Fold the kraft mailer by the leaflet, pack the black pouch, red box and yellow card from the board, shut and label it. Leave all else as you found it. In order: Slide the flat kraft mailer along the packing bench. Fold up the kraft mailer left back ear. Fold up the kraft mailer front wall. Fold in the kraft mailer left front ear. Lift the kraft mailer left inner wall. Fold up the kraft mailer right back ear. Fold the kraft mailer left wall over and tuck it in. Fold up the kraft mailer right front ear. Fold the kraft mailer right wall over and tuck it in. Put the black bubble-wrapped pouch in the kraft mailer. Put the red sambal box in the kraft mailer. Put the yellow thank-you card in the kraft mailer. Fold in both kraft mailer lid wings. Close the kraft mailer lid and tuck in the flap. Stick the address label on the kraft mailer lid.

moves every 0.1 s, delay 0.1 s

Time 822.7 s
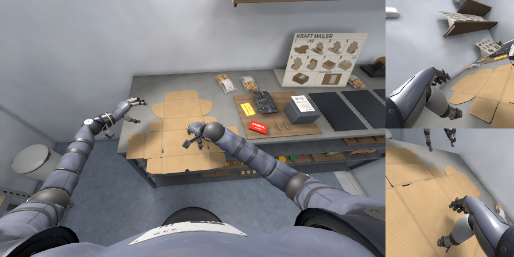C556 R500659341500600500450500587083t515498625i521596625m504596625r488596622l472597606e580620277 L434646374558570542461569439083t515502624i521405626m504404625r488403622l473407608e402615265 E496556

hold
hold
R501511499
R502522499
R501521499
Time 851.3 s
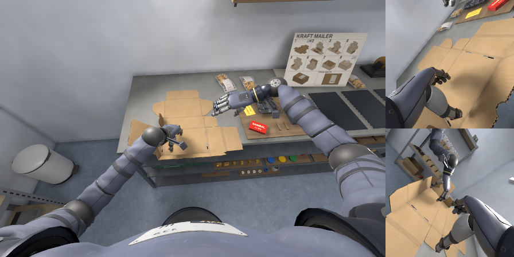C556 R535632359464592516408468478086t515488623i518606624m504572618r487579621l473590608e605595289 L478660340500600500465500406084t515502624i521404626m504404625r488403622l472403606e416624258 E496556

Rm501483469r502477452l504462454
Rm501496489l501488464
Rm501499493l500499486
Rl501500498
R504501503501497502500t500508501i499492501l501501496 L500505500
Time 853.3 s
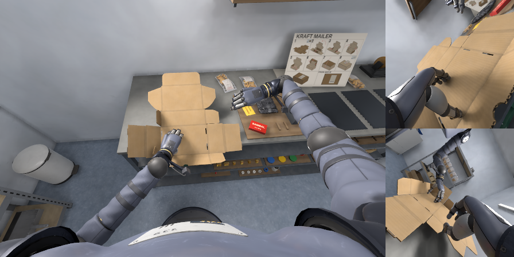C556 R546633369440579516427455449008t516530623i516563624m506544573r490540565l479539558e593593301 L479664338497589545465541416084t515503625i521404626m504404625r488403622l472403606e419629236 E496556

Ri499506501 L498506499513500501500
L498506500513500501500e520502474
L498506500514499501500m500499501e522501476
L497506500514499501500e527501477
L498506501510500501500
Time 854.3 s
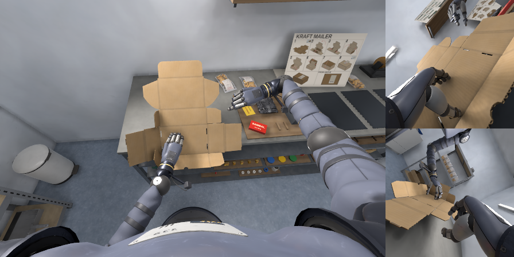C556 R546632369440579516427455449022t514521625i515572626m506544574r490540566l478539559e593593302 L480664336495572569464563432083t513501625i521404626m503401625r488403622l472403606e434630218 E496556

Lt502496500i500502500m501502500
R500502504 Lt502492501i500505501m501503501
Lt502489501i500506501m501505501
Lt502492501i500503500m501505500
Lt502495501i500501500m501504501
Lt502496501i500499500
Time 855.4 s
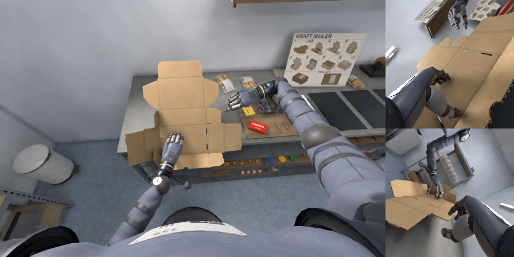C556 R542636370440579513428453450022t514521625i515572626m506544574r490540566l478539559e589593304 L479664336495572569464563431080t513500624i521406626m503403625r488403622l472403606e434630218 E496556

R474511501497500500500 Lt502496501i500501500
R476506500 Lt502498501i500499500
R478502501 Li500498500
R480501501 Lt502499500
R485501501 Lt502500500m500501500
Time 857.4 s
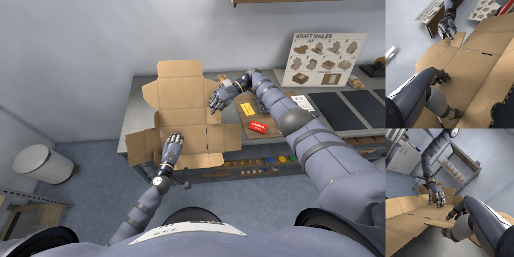C556 R524635366457589484424454454012t515522625i516554626m506544574r490540566l478539559e573588313 L480664336495572570464563432082t513502624i521405625m504404624r488403622l472403606e434630218 E496556

R497496499492497494500t502526493i504479489m500500497r500500497l501500497
R497496500494498496500t504536486i506472481m500500497
Rt503527489i504481488m500500497r500500497l501500497 L497504505500500500500
Rt503521492i503484492m500500497r500500497
Rt503523491i503482490m500500497l500500498
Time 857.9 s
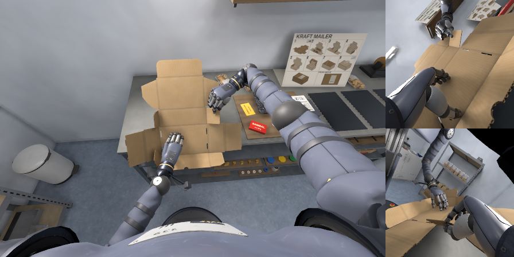C556 R523633364464590474422456456000t515533623i518544622m506544570r490540562l479539556e567583317 L480664336495571570463564432082t514502624i521405625m504404624r488403622l472403606e435630218 E496556

Ri504481489m500500497r500500497l500500498
Rt504527489i505477487m500500497l500500498
Rt504528489m500500497r500501497l500501498
Rt504529488i505477486m500500497l500501498
Rt505531487i505476485m500500497
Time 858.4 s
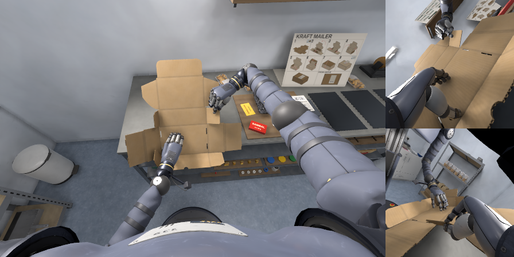C556 R523632365464590474422456456000t514532623i518543622m506544565r490540558l479540553e567583317 L479664336495571570463564432082t514502624i521405625m504404624r488403622l472403606e434630218 E496556

Rt505532486m500501498r500501499l500501499
R499503501502501498500i505476484 L497504506498499500500
R498505501506502497500t506533485i506475483r499501499l500501499 L497504507495499500500e492501510
R498505499509503497500t506535484i506474482r499501499 L497504508493500499500e485501515
R497505499509504496500t506536483 L497504507492500499500e481500519
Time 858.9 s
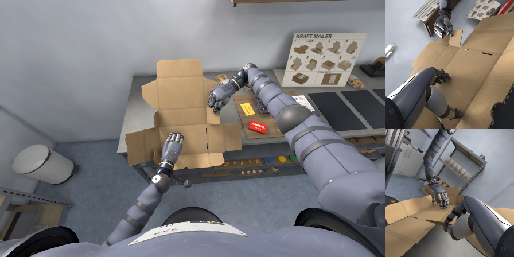C556 R523633365466592481420461455000t514531624i518542622m506545563r490542557l478542551e571586315 L479664337495575566464560429083t514502624i521405625m504405624r488403622l472403606e432630220 E496556

R497505498509505496500r500501499 L497505507491500500500e480499521
R497506498509505497500 L497505507491500500500
R497506497509505498500 L496505506491500499500
R497506498510505498500 L496505506490499499500
R497506497510504498500 L497506507490499500500
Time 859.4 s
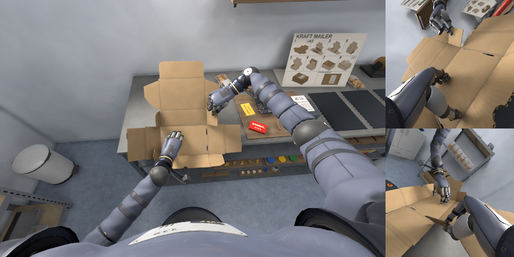C556 R521636364472596501413475457000t515531624i518542622m506545563r490543556l478542551e584592307 L479664337497584554464550421083t514503624i521405625m505406624r488403622l472403606e422630229 E496556

R497506496509504498500 L496506506490499500500t501498501
R497507496509505498500 L496506506490499499500
R497508497509505499500 L496506506490499500500
R497508496509505499500e516505486 L496506506490499500500
R497509496510505499500 L496507506490499500500
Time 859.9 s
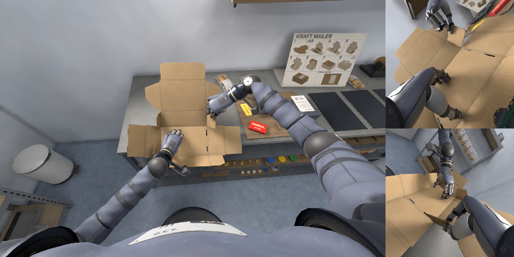C556 R520640363476595520409485461000t516531624i518542622m506545563r490543556l478542551e591596300 L480664338498591541464537414083t514504624i521405625m505407624r488403622l472403606e418628238 E496556

R497509495510505499500 L496507505490499500500
R497510495509505499500 L496507505490499499500
R497511495509506499500 L496507505490499499500
R496511495509506499500 L496507504490499500500
R497511495509505499500 L496507504491499500500
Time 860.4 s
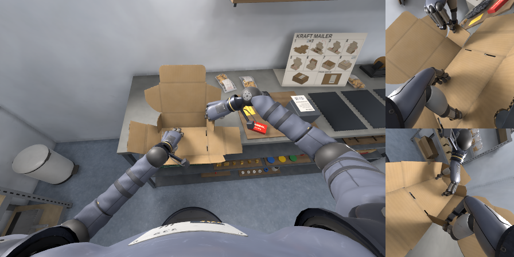C556 R519644361481590539405494469000t516531624i518542622m506545563r490543556l478542551e598599292 L479665339499597525465523409084t514504624i521405625m505406624r488403622l472403606e416627246 E496556

R497512495510505499500 L497507503491499500500
R497513494510506500500 L497508503491500500500
R496513494509506500500 L497508503491500499500
R496513494509505500500 L497508503491499499500
R497514495509505500500 L497508503492499499500
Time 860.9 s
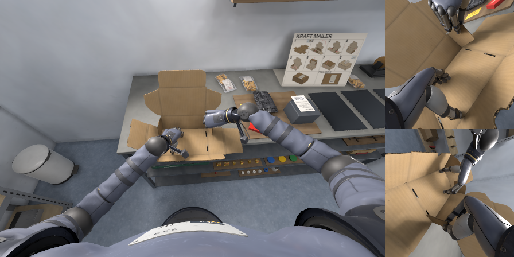C556 R518649358488581558402500480000t516531624i518542622m506545563r490543556l478542551e602604283 L479665340500600507465506406084t514504624i521405625m504406624r488403622l472403606e416625255 E496556

R497512494509506501500 L497507501494500500500
R497510494509506501500 L498507500497500500500
R497508495510506501500 L498506499499500500500
R496509495509506501500
R494508497507508501500 L498506500
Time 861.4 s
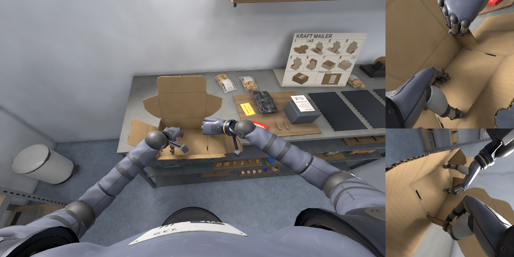C556 R517652356493570571401500490000t515531624i518541622m506545563r490543556l478542551e602609275 L479666340500600501465501406084t515503624i521405625m504404624r488403622l472403606e417625258 E496556

R491507499504511500500 L498507500499500500500
R490506501501514499500
R489506503501515499500
R490505503501515500500
R491506504501515500500
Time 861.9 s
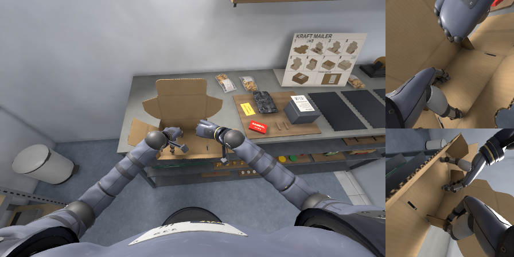C556 R513652355510566575401500513000t515531624i518542622m506545563r490543556l478542551e590622263 L479666341501600501465501406084t515504624i521405625m504404624r488403622l472403606e416625258 E496556

R491506505501515499500
R491506505500515499500
R491506505500515499500
R491506505500515499500e465506492
R494506504500511499500e481502499
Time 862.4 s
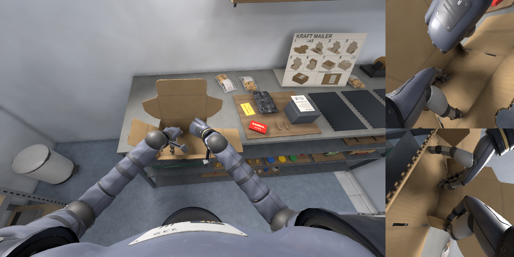C556 R509653357532565569409500542000t515531624i518543623m506545563r490543556l478542551e565631254 L479666341501600501465501406084t515504624i521405625m504404624r488403622l472403606e417625258 E496556

R497506503e496500503
Re503500503
R500506502
hold
hold
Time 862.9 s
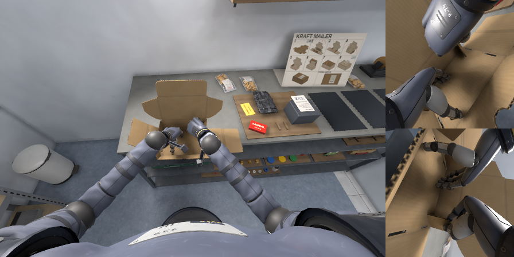C556 R508653357535564568411500546000t515531624i518543623m506545563r490543556l478542551e564631255 L479666341501600501465501406084t515504624i521405625m504404624r488403622l472403606e416625258 E496556

L498488499500500500500t500492500i500504500m500502501r500508500l500506502
L498470498501500499500t500480501i500510501m500505501e491495504
R500506501 L498459496506500495500t501468498i499516500m500509500
L497460491510500491500t502461493i499521499m500512499l500501501
L496465485512499488500t500508499i500498499m500502500
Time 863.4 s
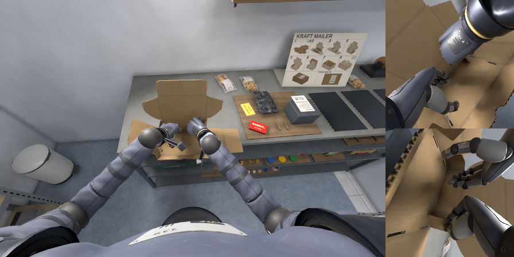C556 R508653357536564568411500546000t515532623i518543623m506545563r490543556l478542551e564631255 L478650338508599509466511407037t516470623i520422625m504414625r488411622l472409608e411623255 E496556

L494471481511497487500t499524502i501490500
L494483482507495489500
L496495490m500499500
hold
hold
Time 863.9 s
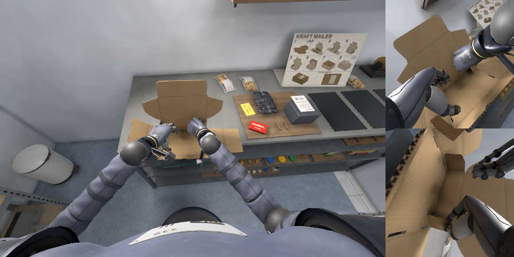C556 R508653357536564568411500546000t515532623i518543623m506545563r490543556l478542551e564631255 L477642331521595521473527407067t515494625i521413625m504412625r488411622l472409609e406624243 E496556

R500501501500500500500 L500501501
L500500501
hold
L500500500
hold
L499500498501499499500
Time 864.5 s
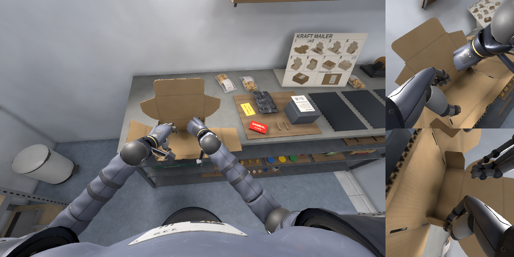C556 R508652357535564568411500546000t515532623i518543623m506545563r490543556l478542551e564631254 L477642331521596521473526407067t515494625i521413625m504412625r488411622l472409609e406623242 E496556

R501506499e504499502 L497499491501497496500
R501509499499500499500e506499503 L495498482502494492500
L492498475502491489500
R502507500 L491499471502489487500
L491500471502488487500
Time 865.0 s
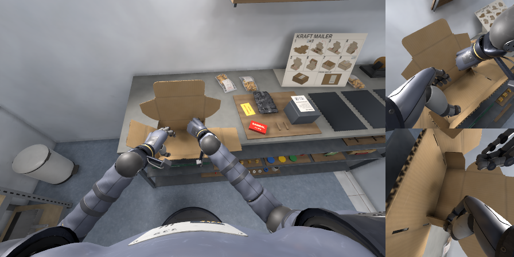C556 R508653357535564568411500546000t515532623i518543623m506545563r490543556l478542551e565631256 L475641324529592526485531406067t515494625i521413625m504412625r488411622l472409609e406623230 E496556

Rt507535484 L491501471501488487500
L490502473500488487500
L488504475499488487500
L486507479498488487500
L485510484496488487500
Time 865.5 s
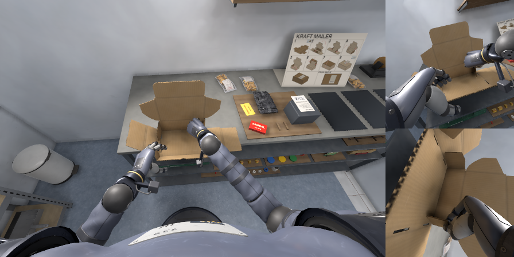C556 R508653356535564568411500546000t515532623i518543623m506545563r490543556l478542551e565631256 L469641309544582535514532407067t515494625i521413625m504412625r488411622l472409609e412618199 E496556

L484513487494489487500
L483514489493490487500
L482515490493490487500
L483515490493489488500
L484516492494489488500
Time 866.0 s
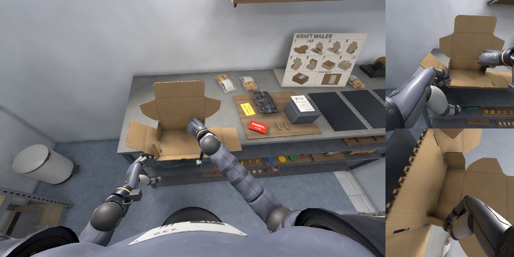C556 R508653356535564568411500546000t515532623i518543623m506545563r490543556l478542551e565631255 L461647300557573538540516410067t515494625i521413625m504412625r488411622l472409609e416610185 E496556

L485517495494489487500
L487520502495489487500
L489523510496488488500
L490526516496488488500
L493524517497489489500
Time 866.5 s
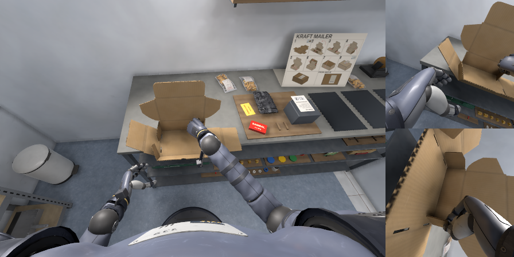C556 R508653356536564568411500546000t515532624i518543623m506545563r490543556l478542551e565631256 L453657300564562545560495420067t515494625i521413625m504412625r488411622l472409609e422610182 E496556

L497514511499493494500
L499505504
hold
hold
hold
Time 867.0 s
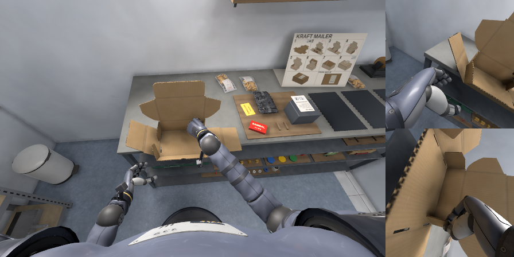C556 R508653356535564568411500546000t515532624i518543623m506545563r490543556l478542551e565631255 L451663304566556550567487427067t515494625i521413625m504412625r488411622l472409609e427614185 E496556

hold
hold
L501500502
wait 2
L500501504499499499500
Re505499503 L503501516499496496500
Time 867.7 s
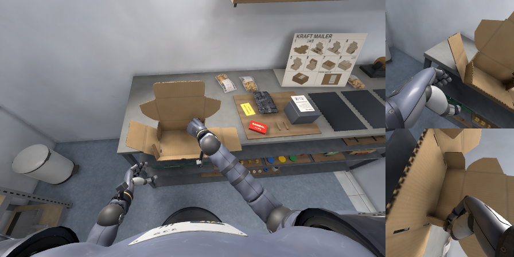C556 R508653356536564568411500546000t515532624i518543623m506545563r490543556l478542551e565631255 L452663305566556550568486428067t515494625i521413625m504412625r488411622l472409609e427614186 E496556

R502506503 L507501528499492493500e522518520
R502505503 L509499532499492494500e527518523
L509497528499495498500e525515521
L507490519497499504500e512510517
L505485511495503509500e497507513
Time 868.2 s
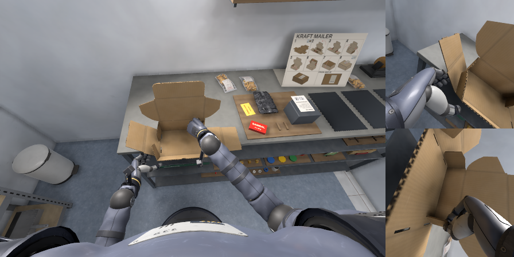C556 R508653356535564568411500546000t515532624i518543622m506545563r490543556l478542551e566630256 L455662318564553556573480435067t515494625i521413625m504412625r488411622l472409609e437622195 E496556

L503485507497506511500e484504510
L503490505501508511500e476502509
L503492505503508510500e477500507
R501505501 L503493505503508509500
L502496503502505505500t500501499
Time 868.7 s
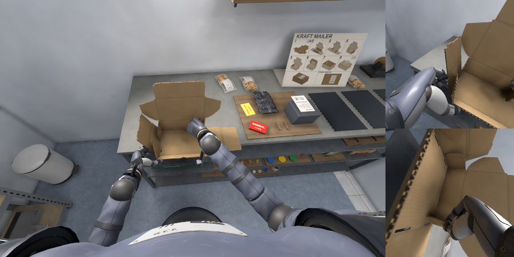C556 R508653357536564568411500546000t515532624i518542622m506545563r490543556l478542551e567630256 L457656321558566548568494427067t515494625i521412625m504412625r488411622l472409609e430624200 E496556

hold
L501500501t501500499
Lt501500500
R501505501
R501509500e506499503
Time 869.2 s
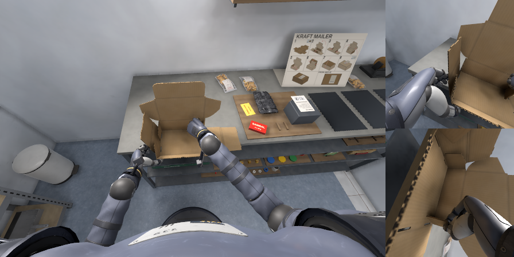C556 R508653357536564568411500546000t515532624i518542622m506545563r490543556l478542551e566630256 L457656321558567547566496425068t515495624i521412625m504412625r488411622l472409609e428624202 E496556

R501513500e508498504 L500500501500501501500
R502513500e507498503 L501499503502503504500
R503515500t508536483e507499502 L501498505504506507500
L501497506504508510500
Rt506535484i506473482 L502496507504509511500
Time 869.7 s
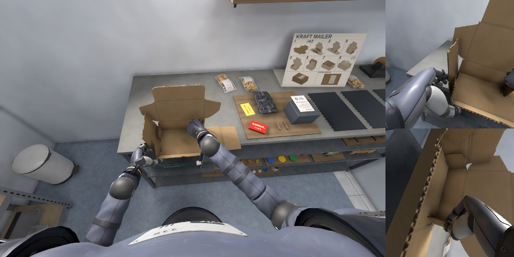C556 R508655357535563569411499546000t513532623i518543622m506545563r490543556l478542551e569629259 L457655323555569546561504421069t515495624i521412625m504412625r488411622l472409609e425624203 E496556

L502496508505509510500
L502498507504507508500t500499501
L502499504502504505500t500498501
hold
R502512501 L501500503t500498500
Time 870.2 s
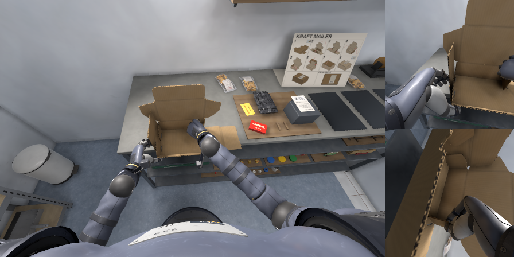C556 R508655357535563569411500546000t512532623i518543623m506545563r490543556l478542551e569629259 L458653325550574545550518415068t515495625i520412625m504412625r488411622l472409609e419624207 E496556

Li501500500
hold
Lt500501500i501504500m500504500r500504500l500504500
L500500503499499499500t500502500i501512500m500512500r500512500l500512500
L501499504498497498500i501512500m500512500r500512500l500512500
L501499505498497498500t500494500i500502500m500499500r500503500l500502500
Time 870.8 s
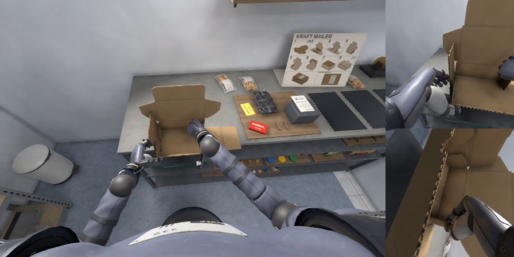C556 R508655357536563569411500546000t511532623i518543623m506545563r490543556l478542551e569630259 L458653325550574545550517415065t515496625i521415625m504417625r488416622l472416609e419624207 E496556

L501499504497496498500t501478499i500506500m500499500
L501500504497496498500t502464495i500513498m500503499
L500500505497496497500t503465492i500516497m500507498
L500500505497495497500t503470490i500521496m500512498r500502500l500501500
L502499504497494497500t502484494i500518496m500513498r500510500l500510500
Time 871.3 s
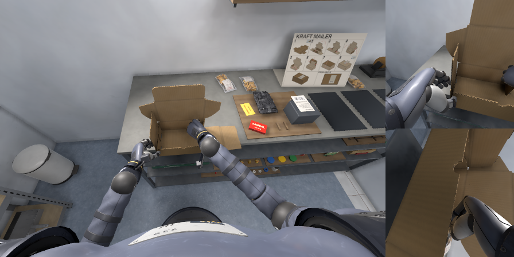C556 R508655357535563569411500546000t511532623i518543623m506545563r490543556l478542551e569630259 L458652326550574545557511419027t516467622i520427625m504424624r488420622l472418609e424625208 E496556

L503499504497494497500t500495499i501513498m500509500r500515500l500515500e511503504
L503499504496495497500t500502501i501509499m500503501r500513500l500513500e505503506
R502512501 L502499504498497498500t500505502i501505500m500499502e503502505
Lt501507502i501502500m500498501
Lt501508502i501500500m500498501
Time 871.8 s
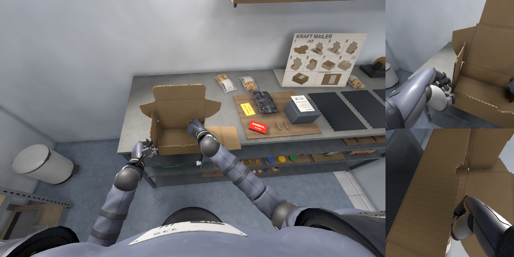C556 R508655357536563569411500546000t511532623i518543623m506545563r490543556l478542551e569629259 L457652327549574546566504425017t515466621i520433625m504435624r488435622l472434609e429627209 E496556

Lt500507501
Lt500506501i501500500m500498500
Lt500504501
Lt500503501i501500500m500499500
hold
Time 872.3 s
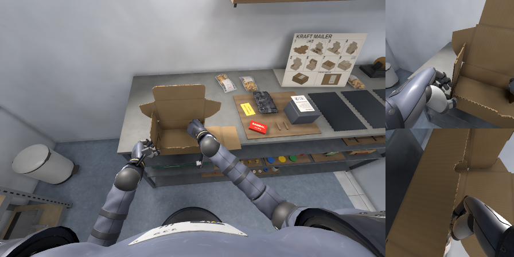C556 R508655357536563569411500546000t511532623i518543623m506545563r490543556l478542551e569629259 L457652327549574547566504425030t514477624i520431625m504432625r488436622l472434609e429627209 E496556

Lt501501500
Lt501501500
L501501503501498500500t501501500i501500500m500499500r500499500l500499500
L498500505506493502500t501504500i500495500m500494500r500493500l500493501e516499493
L497500504511491505500t501507500i500490500m500489500r500489500l500487500e520498488
